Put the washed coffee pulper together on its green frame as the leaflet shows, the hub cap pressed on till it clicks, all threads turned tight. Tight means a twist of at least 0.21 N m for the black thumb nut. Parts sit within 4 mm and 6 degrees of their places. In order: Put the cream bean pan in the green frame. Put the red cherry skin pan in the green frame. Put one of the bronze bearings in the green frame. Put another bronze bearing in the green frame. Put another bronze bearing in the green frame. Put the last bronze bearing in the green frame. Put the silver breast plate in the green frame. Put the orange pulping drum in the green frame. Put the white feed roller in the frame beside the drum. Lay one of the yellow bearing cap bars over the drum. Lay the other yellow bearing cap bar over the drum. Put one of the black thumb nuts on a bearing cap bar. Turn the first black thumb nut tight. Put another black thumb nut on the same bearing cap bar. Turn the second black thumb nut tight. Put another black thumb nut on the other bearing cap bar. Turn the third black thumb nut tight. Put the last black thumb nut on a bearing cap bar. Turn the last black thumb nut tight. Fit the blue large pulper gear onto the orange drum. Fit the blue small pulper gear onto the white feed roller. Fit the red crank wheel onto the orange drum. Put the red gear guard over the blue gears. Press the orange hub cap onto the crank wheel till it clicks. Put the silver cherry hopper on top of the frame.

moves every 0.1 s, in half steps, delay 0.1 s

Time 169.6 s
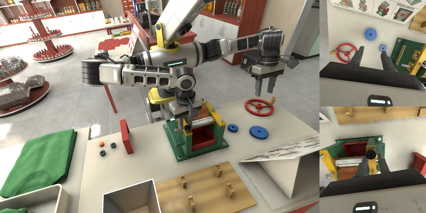C539 R514619359500600500408500462031e443553366 L603610389505598480403500476050e636574460

R516500466
R509500496
R502500525
R492500539
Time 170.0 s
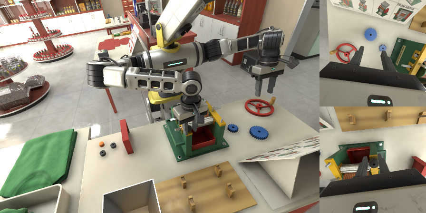C539 R517619354500600499407500462030e446554365 L603610389505598480403500476050e636574460

R485500546
R485500531
R489498505
R496500476
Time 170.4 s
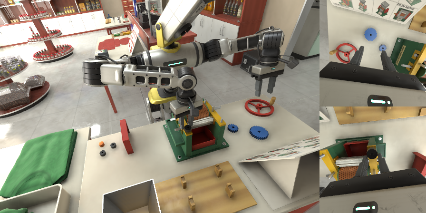C539 R514619360500600499407500462029e443553366 L603610389505598480403500476050e636574460

R509500458
R515502457
R516500466
R511500495e516492502
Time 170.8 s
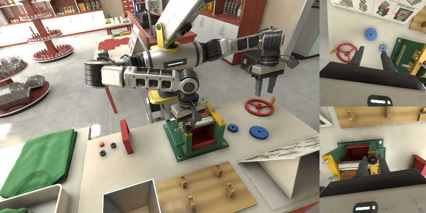C539 R516619354500600500407500462030e445555365 L603610389505598480403500476050e636574460

R504500524
R490500540
R485500546
R485500531
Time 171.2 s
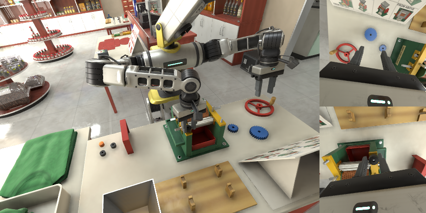C539 R516619356500600499407499462031e445553366 L603610389505598480403500476050e636575460

R487498506
R496500476
R509500458
R517500456
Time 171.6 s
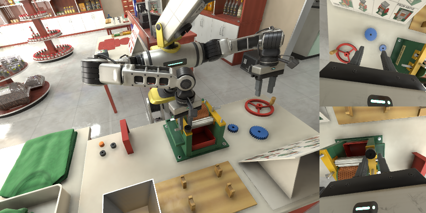C539 R514619359500600500408500462031e443553366 L603610390505598480403500476050e636575460

R516500466
R510500493
R503500522
R490500540
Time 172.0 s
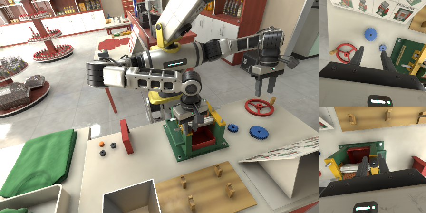C539 R517619353500600500407500462029e446554365 L603610389505598480403500476050e636575460

R483500547
R484500530
R489498505
R499500477
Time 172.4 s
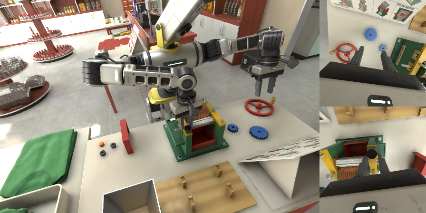C539 R514619360500600499407500462029e442553366 L603610389505598480403500476050e636575460

R509500458
R514500455
R517500467
R510500493
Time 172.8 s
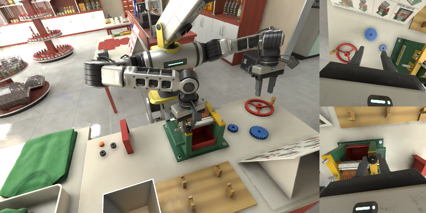C539 R516619353500600500407500462029e446555365 L603610389505598480403500476050e636575460

R504500521
R501500521
hold
hold
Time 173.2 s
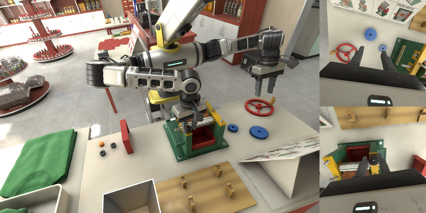C539 R516619355500600499407499462031e446554365 L603610389505598480403500476050e636575460

hold
R495500522
R486500540e481486508
R485498531
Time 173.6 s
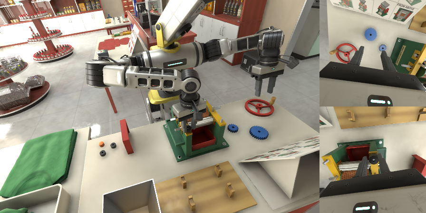C539 R516619356499600499407499462031e445554366 L603610389505598480403500476050e636575460

R489498505
R496500476
R509502458
R515500457
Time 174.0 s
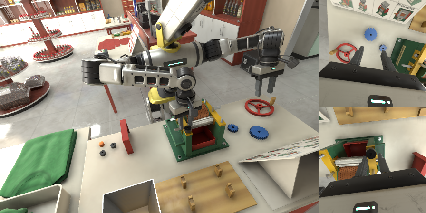C539 R514619359500600500408500462031e443553366 L603610389505598480403500476050e636574460

R516500466
R510500493
R504500524
R490500540
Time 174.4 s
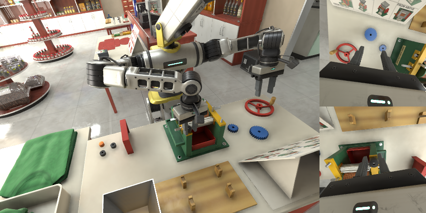C539 R517619353500600500407500462029e446554365 L603610389505598480403500476050e636574460

R483500544
R484498530
R487498506
R496500476
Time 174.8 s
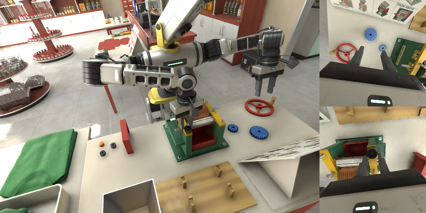C539 R514619360500600499407500462029e442553366 L603610389505598480403500476050e636574460

R509502458
R518502450
R519502459498502501500
R511500491
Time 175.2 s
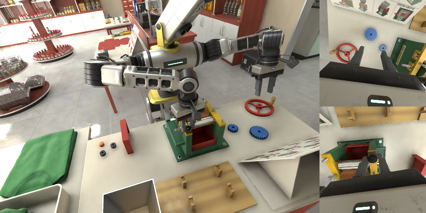C539 R516619354500600500408500462030e446555365 L603610389505598480403500476050e636574460

R503500522
R492500539
R483500547
R482500535
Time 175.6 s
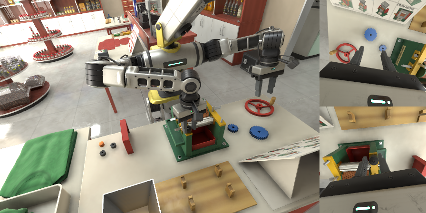C539 R516619356500600499407499462031e445554366 L603610389505598480403500476050e636574460

R487498509
R496500476
R509500458
R518500450e524502496
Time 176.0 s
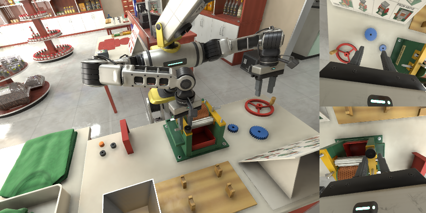C539 R513619359500600500408500461031e442554366 L603610390505598480403500476050e636574460

R519502459
R511502491
R503500522
R490498540
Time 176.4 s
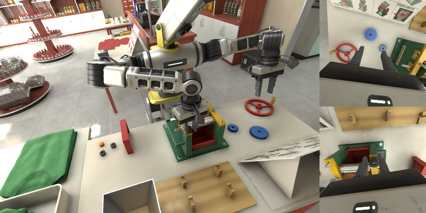C539 R517619353500600500407500462029e447554365 L603610389505598480403500476050e636575460

R483500547
R484500534
R488500508
R496500476
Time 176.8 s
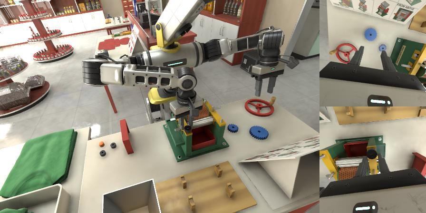C539 R514619360500600499408499462029e443553366 L603610389505598480403500476050e636574460

R509500458
R517500453
R518502457
R510502489
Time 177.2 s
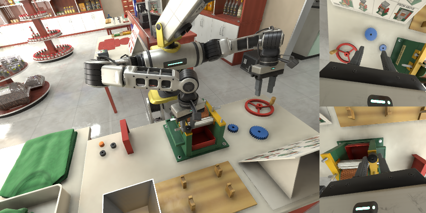C539 R516619354500600501408501462030e446555365 L603610389505598480403500476050e636575460

R502500518
R494498523
R489500519
R492500513
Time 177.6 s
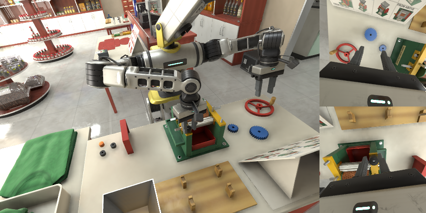C539 R516619355500600499407500462030e445554365 L603610389505598480403500476050e636575460

R497498502
hold
hold
R500500500500500500471
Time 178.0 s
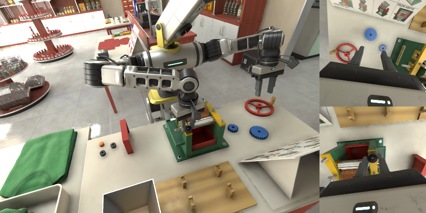C539 R515619356500600500407500462030e444554366 L603610389505598480403500476050e636575460

hold
hold
hold
R499500498500506500500
R499500498500532500500
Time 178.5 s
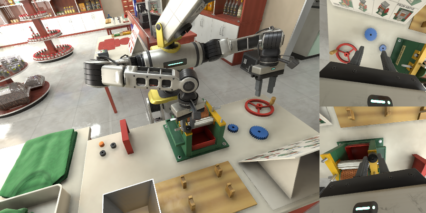C539 R515619357500600500407500462028e444554366 L603610389505598480403500476050e636574460

R499500498500560500500e504482507
R500500500500494500500
R500500500500466500500
hold
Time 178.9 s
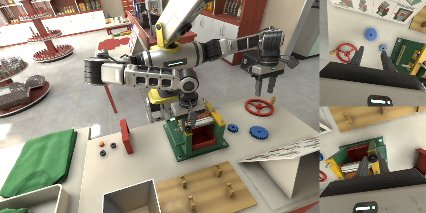C539 R515619356500600500405500470029e444553366 L603610389505598480403500476050e636574460

hold
hold
R500500500500528500500
R500500500500552500500
R500500500500540500500
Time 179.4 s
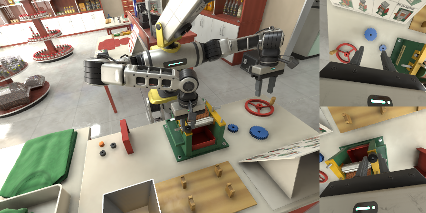C539 R515619356500600500402500482029e444553366 L603610389505598480403500476050e636574460

R500500500500516500500
hold
hold
R500500500500500500519
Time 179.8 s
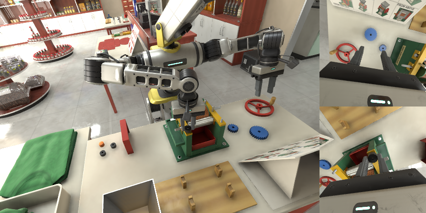C539 R515619356500600500400500494028e445552366 L603610389505598480403500476050e636574460

hold
hold
hold
R500496500
R500478500
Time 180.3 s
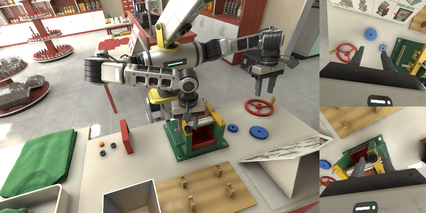C539 R515619356500600500400500494047e445552367 L603610389505598480403500476050e636574460

R498460501
R496456501500498500500
R491464501500494500500
R474480505500486500500
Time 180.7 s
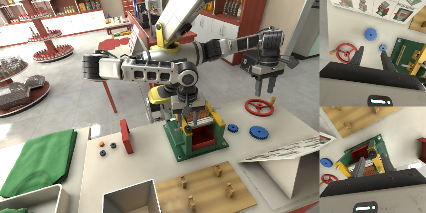C539 R515612357500600500400500494047e444549368 L603610389505598480403500476050e636574460

R454496511500478500500
R437508513500470500500
R429516515500466500500
R424520516501464502500
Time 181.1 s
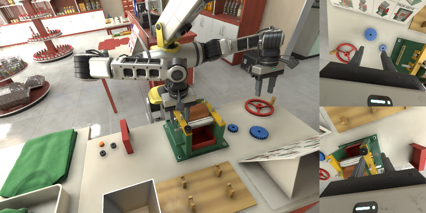C539 R504611359501600499403501475047e430551370 L603610389505598480403500476050e636574460

R423522517501462502500
R423522517500462500500
R424522516500464500500
R424522516501464502500
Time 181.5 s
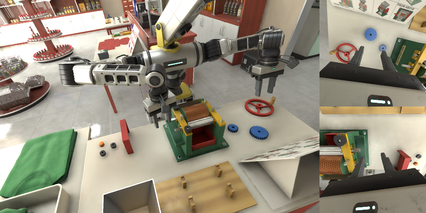C539 R487615362501600500414501448047e413558376 L603610389505598480403500476050e636574460

R424522516501464502500
R423522517500464500500
R423522517498462501500e436532556
R424522516499462503500e440534558
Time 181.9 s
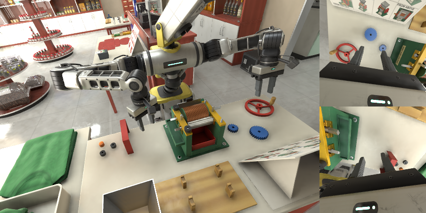C539 R472620366501600500429501429047e401564384 L603610389505598480403500476050e636574460

R423522514501464502500e444536565
R423522514501464502500
R424520516500462500500
R424522516500462500500
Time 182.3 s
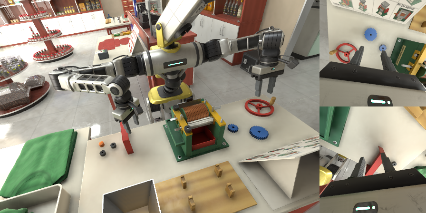C539 R453625369500600500455500411047e386575403 L603610389505598480403500476050e636575460

R423524517501462502500
R423524517499462503500
R424528516498464501500
R426544515500464500500
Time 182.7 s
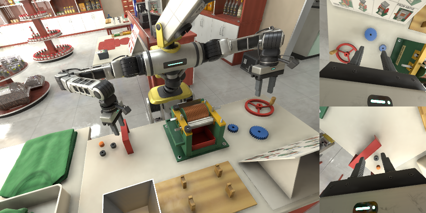C539 R438630372500600500479500402047e381582416 L603610389505598480403500476050e636575460

R431562514501466502500
R447578511501474502500e498526556
R467584507500482500500
R482570502498490501500
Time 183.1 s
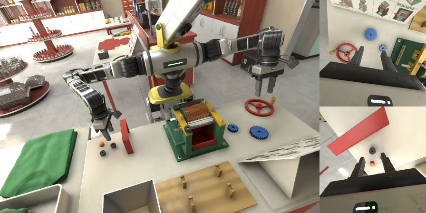C539 R423645376501600500505500400047e379590434 L603610389505598480403500476050e636574460

R492550503
R498524501
R500506500500500500500
hold
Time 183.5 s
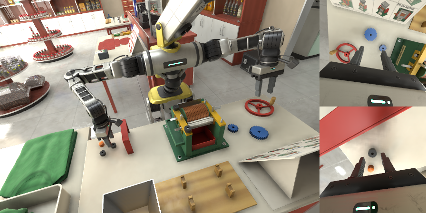C539 R421654376500600500508500400047e379590434 L603610389505598480403500476050e636574460

hold
R503518501
R504534502
R501534502
R500528500
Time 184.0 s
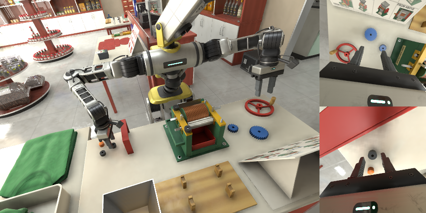C539 R421659376500600500508500400047e379589432 L603610389505598480403500476050e636574460

R500516500
R500504500
hold
hold
R500500500500500500460
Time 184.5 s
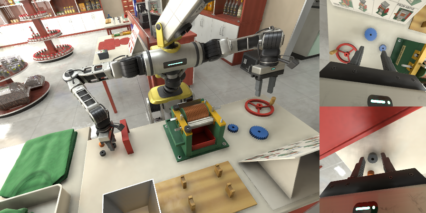C539 R421662376500600500508500400047e379588432 L603610389505598480403500476050e636574460

R500500500500500500460
R500500500500500500471
hold
R500488500
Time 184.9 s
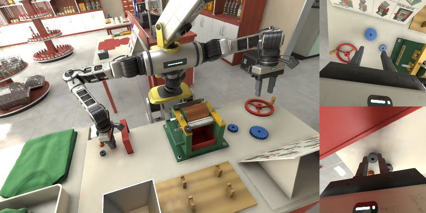C539 R421662376500600500508500400028e379588432 L603610389505598480403500476050e636574460

R500468500
R499442498
R498420494
R505412492500498500500
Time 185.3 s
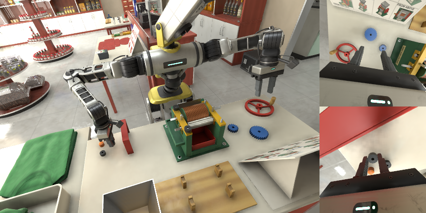C539 R421655376500600500508500400028e379589434 L603610389505598480403500476050e636574460

R519418492503492501500
R542428494503482501500
R568438494500472500500
R587448494500468500500
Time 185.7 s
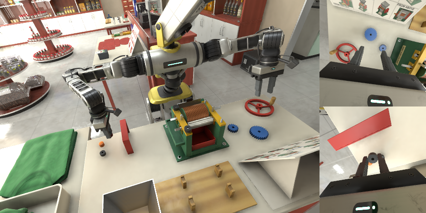C539 R426637375500600500514500401028e379587429 L603610389505598480403500476050e636574460

R597458494502466499500
R600464497502464499500
R602468503499466498500e543444401
R602470510499468498500e549444406
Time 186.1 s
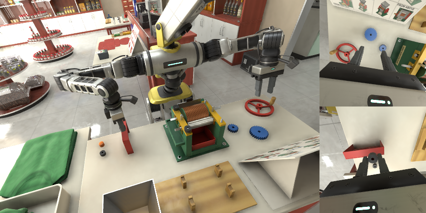C539 R449626374499600500543501410028e386575403 L603610389505598480403500476050e636574460

R601470515499468498500e561446410
R601472523502468499500e571442415
R598470529502468499500
R597468535501468497500
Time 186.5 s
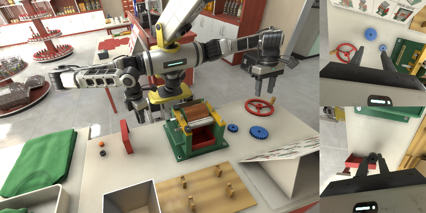C539 R468620377499600500561500421028e397566388 L603610389505598480403500476050e636575460

R594468539501466497500
R592468538502464499500
R592466538502464499500e602454462
R591466536501464497500e600456473
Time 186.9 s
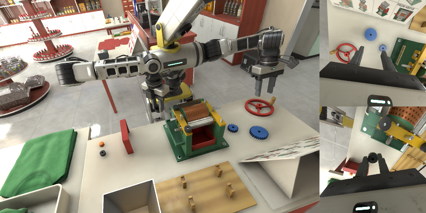C539 R489613386499600500579501439028e418555374 L603610389505598480403500476050e636574460

R590466532501464497500e599466480
R591466526499464498500e601474487
R596466523499462498500e603480493
R598466522502462499500e602484498
